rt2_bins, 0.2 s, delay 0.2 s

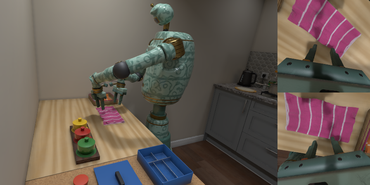R 321 -69 86, 13 11 -98, 66 -75 0, 46. L 437 40 84, -16 -14 -98, -66 75 0, 45. Base. Camera 351 1154 537, -15 -95 -28, -99 12 10

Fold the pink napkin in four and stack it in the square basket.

0 127 136 120 128 130 103 149 128 119 120 128 127 103 150 128 128 128
